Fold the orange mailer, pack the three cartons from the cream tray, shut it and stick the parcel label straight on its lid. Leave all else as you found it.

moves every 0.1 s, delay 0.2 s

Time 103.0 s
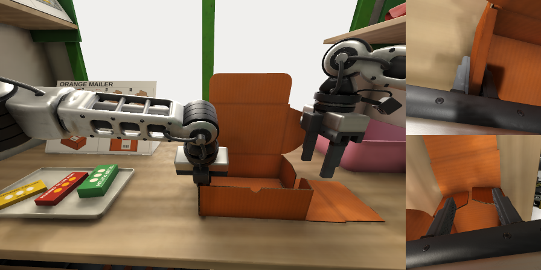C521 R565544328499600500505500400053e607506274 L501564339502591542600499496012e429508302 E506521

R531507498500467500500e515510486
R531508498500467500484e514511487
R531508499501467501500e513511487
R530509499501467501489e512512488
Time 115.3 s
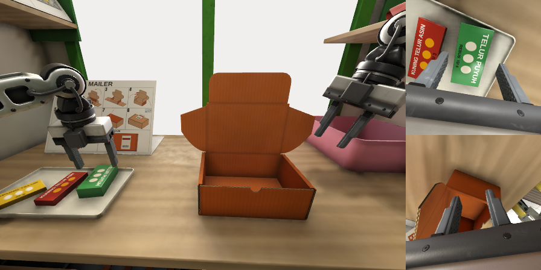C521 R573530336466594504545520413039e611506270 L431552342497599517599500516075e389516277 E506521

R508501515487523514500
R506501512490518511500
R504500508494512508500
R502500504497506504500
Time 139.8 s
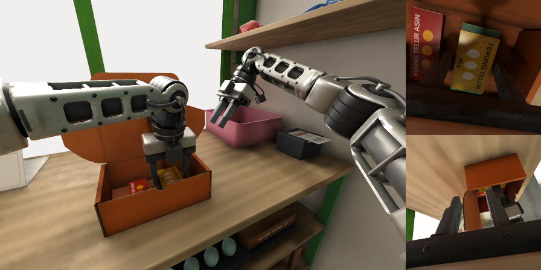C521 R510530366448581472546500411039e571511321 L480558337492598516589500546066e437507274 E476521

hold
L500488500
L500476500
L499466499
L496462497500499499500
L486466492499492497500
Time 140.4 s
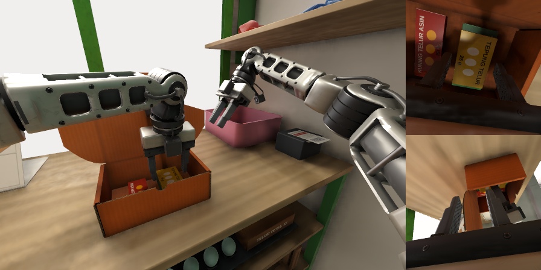C521 R509530366448581472546499411039e571511321 L480553337492598516589500546066e438505273 E476521

L475475486498484494500
L468485482497478491500
L465491480496474489496
L464494479496472488500
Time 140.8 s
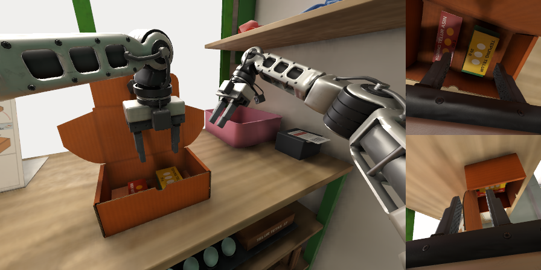C521 R509530366448581472546500411039e570511321 L474539333495599514582496557066e434499269 E476521

L464494479496471488493e459498477
L464494479495471488500e462499474
L464494479495471488494
L463494480496472488500
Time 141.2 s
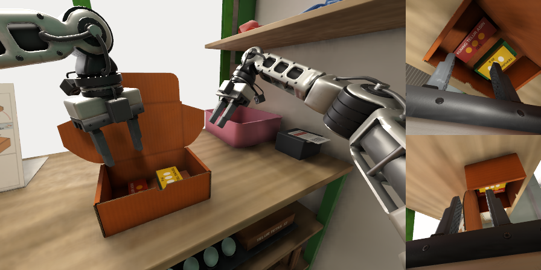C521 R509530366448581472546499411039e571511321 L458535324508599509550488586055e415498260 E476521

L464493480496472488493
L463493483495471488500
L462492489495471488500
R500500500 L463490502496472489500
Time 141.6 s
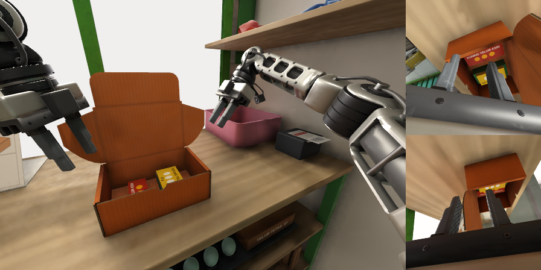C521 R509530366448581472546499411039e571511321 L442532314523597510506488599042e399500247 E476521

R499500501 L465489515496473489500
R497501504 L471490525497481492500e506498508
R493502507 L478491529498490496497
R492502509 L492494526
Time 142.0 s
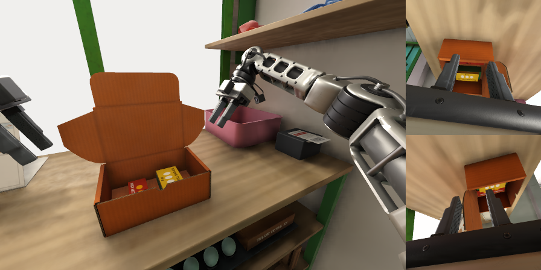C521 R509530366448581473546500411039e570510321 L426528315534592517462497593042e392503239 E476521

R492501509501500500500 L504500519500499500500
R495500505 L506502510
hold
R500500500
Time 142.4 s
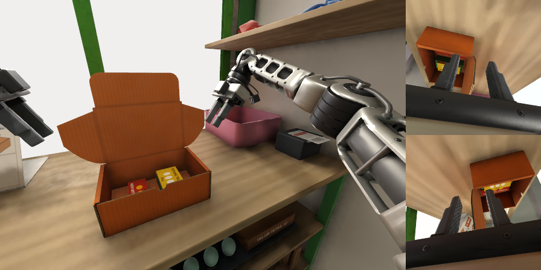C521 R506531369448581473546500411039e564510323 L421526325537591518453501589040e399502248 E476521

hold
hold
hold
R495500497500500500497 L505499503500500501496
R489500495 L511499506501500501491
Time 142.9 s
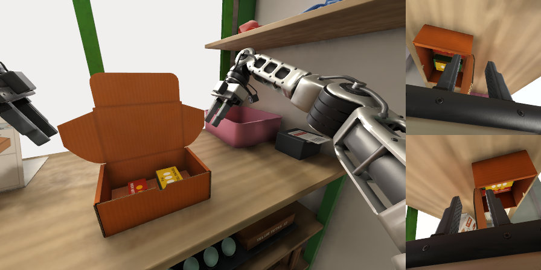C521 R506531370448581473546500411039e563510323 L422526326536591519453500589039e399502248 E476521

R485500493501500500495 L516500507
R483500491e501496499 L517500507
R487500493 L515500507
R491500495500499501470 L510500505501500501470
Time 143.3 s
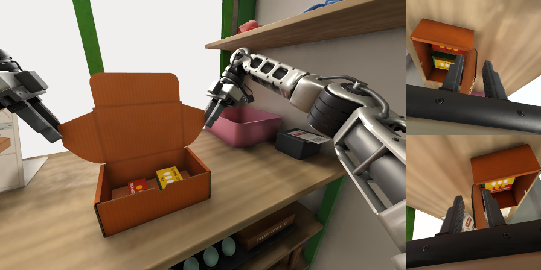C521 R501531367448581474546501411031e563510323 L427526328536591520453499589030e401501250 E476521

R495500498 L505500502
R498500499500500500500
hold
hold
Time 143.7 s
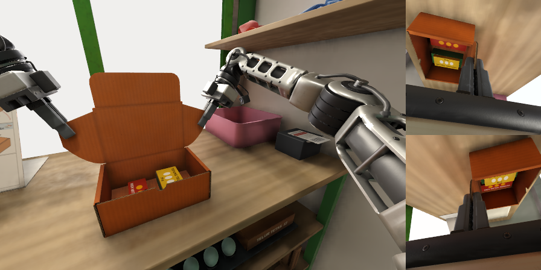C521 R498531365448581474546501411003e563509322 L430526330535592520453498588002e403501252 E476521

hold
R498500499500501500500 L502500500500499500500
R499500497500506500500 L503500498500494499500
R500500494500512500500 L505500496500488499500
R501500491500518500500 L507500494501483500500
R501500490500522500500 L508500493501478500500
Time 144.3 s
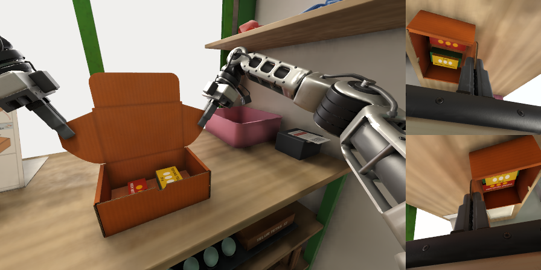C521 R498531365446581477540501409002e566509322 L430526329534592522447499585002e402501251 E476521

R500500488500524500500 L510500493501475499500
R500500487499526500500 L511500493500473499500e499485484
R498500486499528500500 L512500494500472499500
R496500487500529500500e519489484 L512500495500471499500
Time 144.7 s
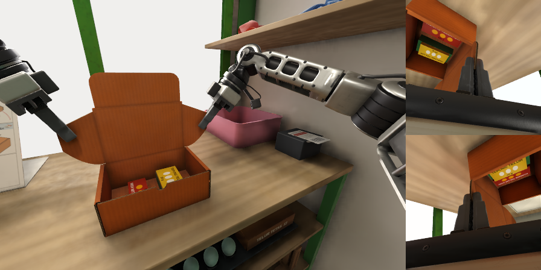C521 R499531361441581497507502400002e581509317 L433526326524591533422498562002e398498243 E476521

R492500489500529500500 L510500498501471500500
R487500492499529500500 L507500501500471500500
R484500494499529500500 L504500505500471499500
R482500495500529500500 L503500506501471500500
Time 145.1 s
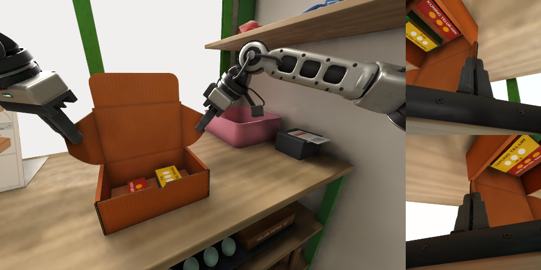C521 R497531356445580523463501407003e589506311 L437526324508591541403499522002e400491239 E476521

R482500496500528500500 L504500507501471500500
R481500497500527500500e470473497 L503500508501472500500
R481500499500525500500e467474497 L501499509501475500500e525488510
R483500500500521501500e468480498 L500500509501479500500
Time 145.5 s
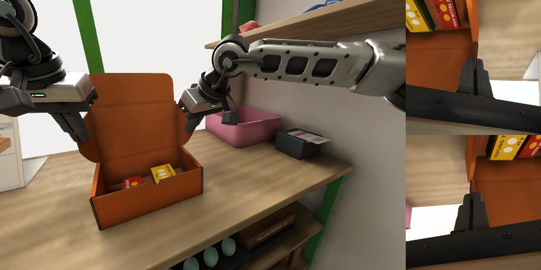C521 R490531354460580544427501432003e582496310 L439526327490591541402499478002e408484241 E476521

R486501501502515502500 L498501507504484501500
R488503501506510503500 L497503504507490503500
R491506499511505506500 L496506500512495506500
R494508498515502507500 L496508497516498508500
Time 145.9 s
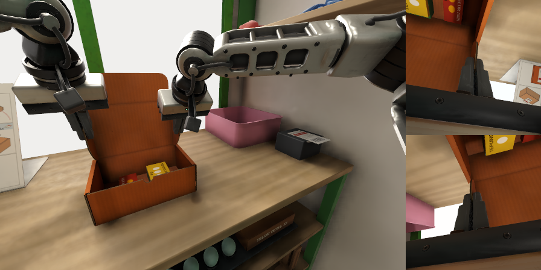C521 R483532354472578556410500455002e569488308 L438527330478589540413500451002e417481245 E476521

R496510497518500508500 L496511495518500509500
R495513498519500509500 L496513494518500510500e496494485
R495513499518499509500 L495514495518501510500e494499492
R494512500518498507500 L494514497517502510500e495501496
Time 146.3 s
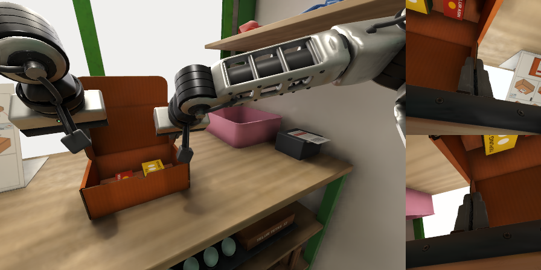C521 R480536353465558573409499458003e569487308 L437531329467574559414501450002e416477238 E476521

R494510503515496504500 L492511499513504509500e491506500
R495507504511495502500e499514510 L491508500509505508500e485511501
R497503503506497500500e501510507 L494504501e489509501
R499500501502499500500 L499501501502501501500
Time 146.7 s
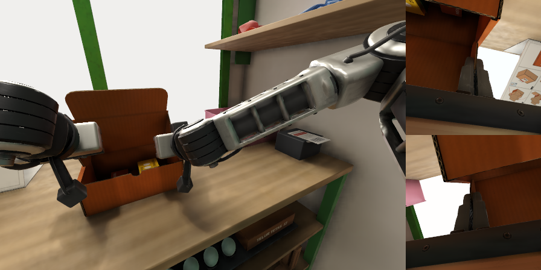C521 R477541354455534583412501452002e568493313 L433536327461553576411499455002e411479236 E476521

hold
hold
hold
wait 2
R499499500
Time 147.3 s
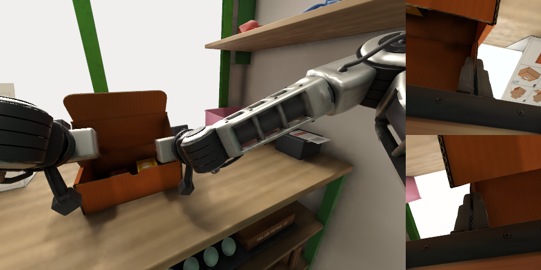C521 R477541354455533583413502452002e568494314 L433537328461551576411498455002e410480236 E476521

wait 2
R500499500
hold
L499500500500501501515
hold
L499498496
L502494490
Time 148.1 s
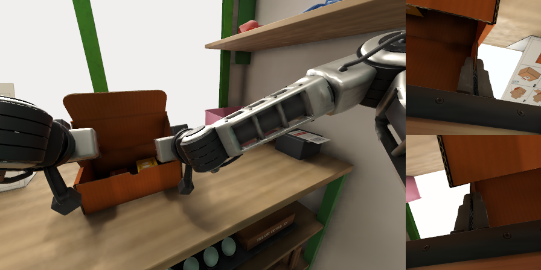C521 R477541354455533583413502451002e568494313 L433537328461551577410498456017e410480236 E476521

L504491486
L506489483
L501490484
L492493488e486506488
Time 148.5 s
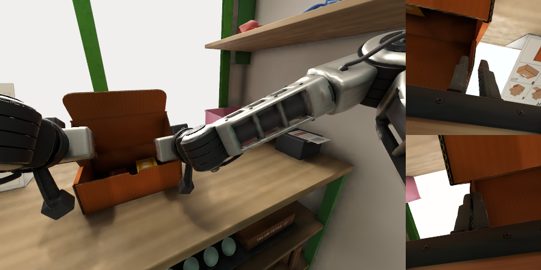C521 R477541354455533583413502451002e568494313 L434534324461551577410498456017e409479233 E476521

L484495491500502499500e475514484
L478494492499508499500e468519474
L479488495499516500500e462529468
L483482502499523501500e465533467
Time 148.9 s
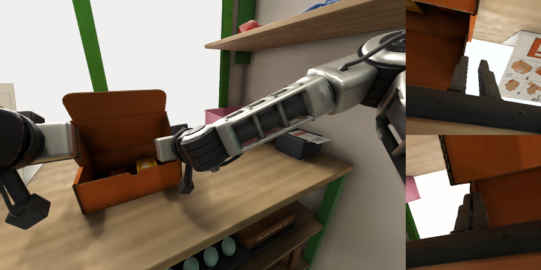C521 R477541354455533583413502451002e568494313 L431531318463551577410498457017e403481226 E476521

L488479509498527501500
L494477513498529500500
L496477515499528500506
L496478515499527501500e489521509
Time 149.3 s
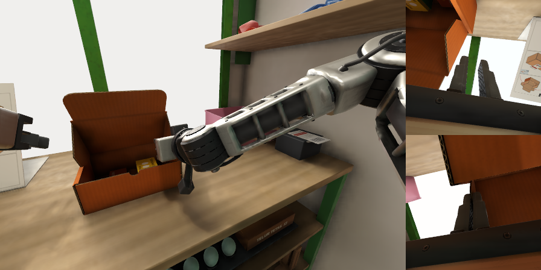C521 R477541354455533583413501451002e568494313 L423524318488553584401497488017e390493212 E476521

L497479515499528501511e491521519
L498479515499529501500
L503479516499530501510
L511483517499530500500
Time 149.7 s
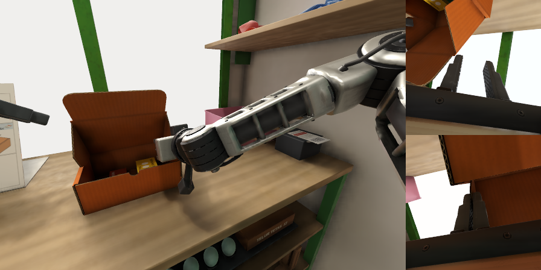C521 R477541354455533583413502451002e568494313 L421514325523555580404498529034e385502215 E476521

L517488517499530500509
L521493515499530500500
L524498514499527500500
L525500513500520501500
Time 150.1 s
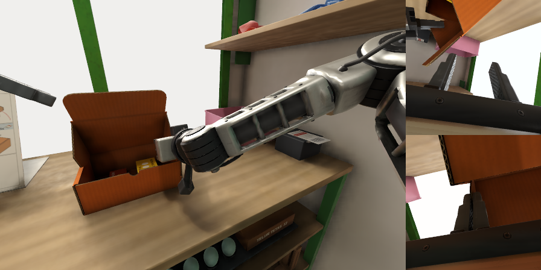C521 R477541354455533583413502451002e568494313 L425506332556557560427499568053e389505234 E476521

L525500513500513501500
L524500513500506500500
L523500512
L518499509
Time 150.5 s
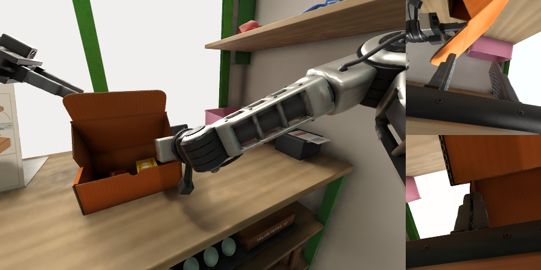C521 R477541354455533583413502451002e568494313 L436506338572558539453499588053e400505252 E476521

L511500506
L505500503
hold
hold
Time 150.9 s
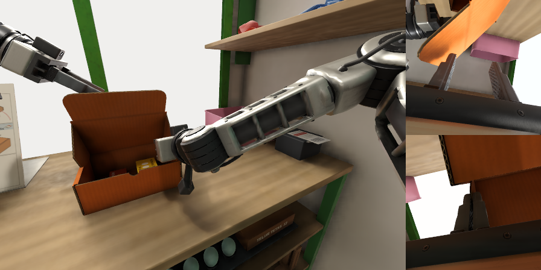C521 R477541354455533583413502451002e568494313 L444506342573558538454500589053e405505256 E476521

L500504496
L501507493
L502507492
L504505492
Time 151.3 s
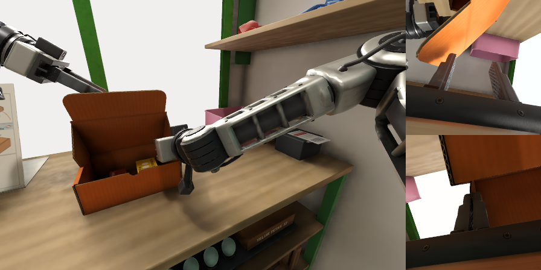C521 R477541354455533583413502451002e568494313 L445507342572557538454499589053e404505255 E476521

L504506491
L505508491501500501500
L505511491e490501489
L505514491
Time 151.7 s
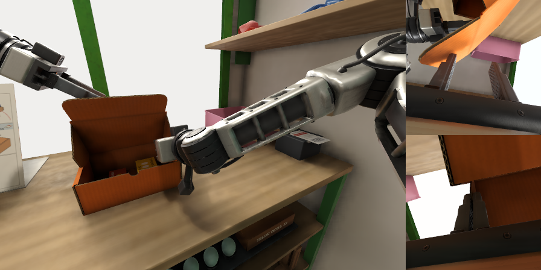C521 R477541354454532583413502451002e568494314 L446509339572557539453499588052e399507252 E476521

L504517492500501501500
L503520493501501501500
L502520496
L501520499
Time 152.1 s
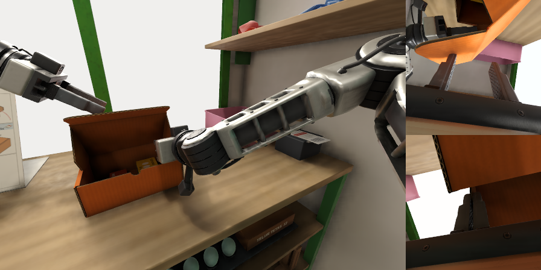C521 R477541354454531583413502451003e568494314 L448513335572557540453498588052e395508247 E476521

L499520502501500502500
L497518504
L497516506
L497515507
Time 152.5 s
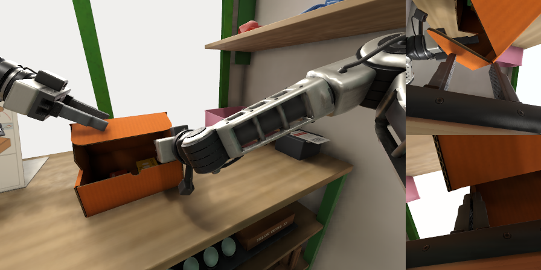C521 R477541354454532583413501451003e568494314 L448520334572556540453496588053e392512245 E476521

L496513507501500502500
L496511507
L496509507
L497508506
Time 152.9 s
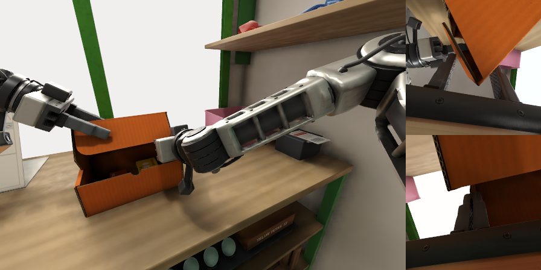C521 R477541354454533583413501451003e568494314 L447525336571557541453495588053e392514246 E476521

hold
hold
L499504501
hold
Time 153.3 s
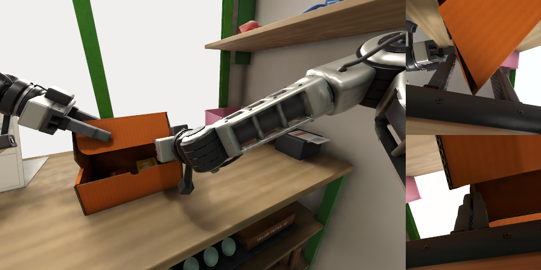C521 R477541354455533583413502452002e568494314 L446527338571557541453494588053e392515247 E476521

R500499500500500500515
hold
R502500499
R507497492
R512494483
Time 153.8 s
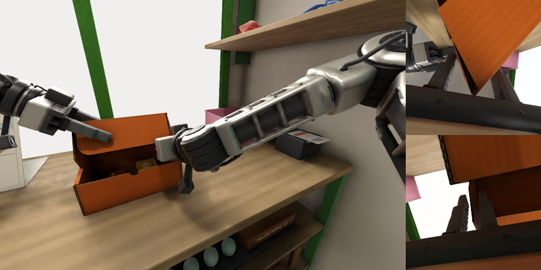C521 R477541354455533583413502452017e568494313 L446527338571557541453494588054e392515247 E476521

R515491476e514493490
R517491477e517494488
R519493491e524506493
R521495507500500498500e530518498 L500503501500500501500
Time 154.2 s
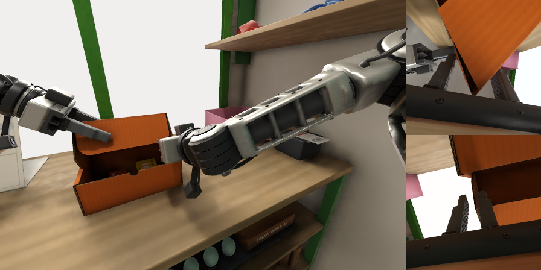C521 R482538348455533583413502451017e573492311 L446527338571557541453494588054e392515247 E476521

R523494520501498491500e533521497 L500504500502500502500
R524491528502495483500e531515492 L501506499504500503500
R522488531502493476500e522509492 L502509497507500504500
R521487532502492472500e512503493 L503512494510500506500
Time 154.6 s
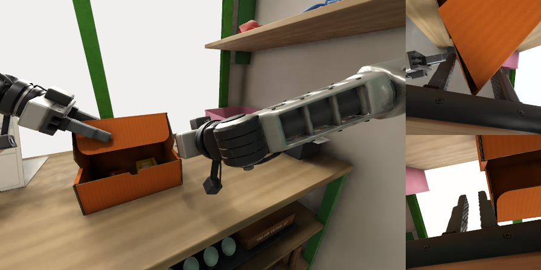C521 R491534349456535583413507450017e585497309 L446527338571557542454492588053e392515247 E476521

R523488529503492471500e509503495 L503515493513500507500
R528490524503492471500e509502494 L503516493514500508500
R534494517503492471500e512506494 L503517494514500508500
R538497510503491471503e515510494 L502517495514500508500
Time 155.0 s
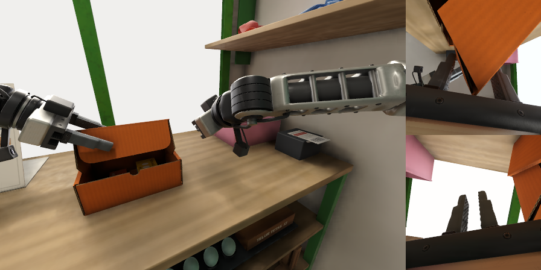C521 R501529362463548580429541442017e592500306 L448531335566555551455475586054e388517241 E476521

R539500506503491471500e515510493 L502516495513500507500
R540500504503492471506e514512494 L501515495509500506515
R540501503503492470500e513512494 L503511493496500499500
R540502503503492470504 L504507491484500493500
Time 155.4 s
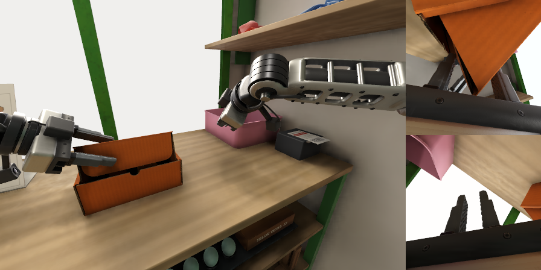C521 R517528368475557578461568438020e598504303 L449537333560550563458452578054e384519234 E476521

R540501503503492471500e512514494 L504505491479501490500
R540501503503492472503 L504507492478501490500
R540501503502494475500 L503507495480500490500
R540500502502495480503 L503508496482500491500
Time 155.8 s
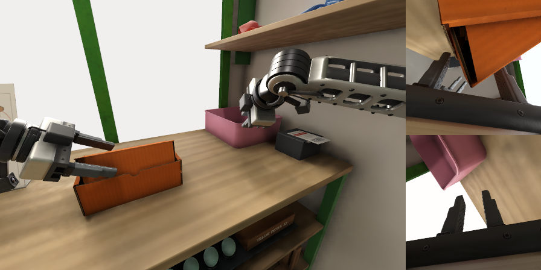C521 R535528369492560579503580440027e605510300 L451540329564554554456468584069e384520235 E476521

R540501502501497489500 L502509497486500494500e504501508
R540501503500499496503 L501509498491500497500e502499503
R540501503 L501508499
R539501503 L500507500
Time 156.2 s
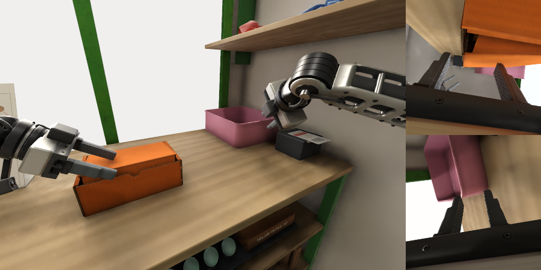C521 R552528371503559581530577443033e612519295 L452543327572557540453496588069e386521239 E476521

R540501503 L500506500499500500500
R540500503 L500505500
R540500503
R540501502
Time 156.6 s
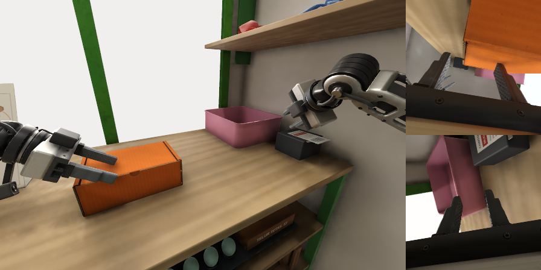C521 R570529372503559581531576443036e618531289 L452545327572557538453499588069e386521239 E476521

R540505501
R538510501
R531519498
R524526495
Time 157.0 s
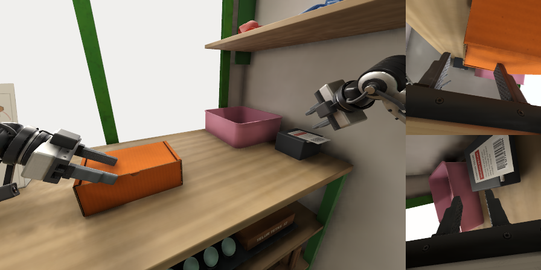C521 R588529373503559581531576443036e620541283 L452545327572557539453499588069e386521239 E476521

R516524495
R509518496
R504510498
hold
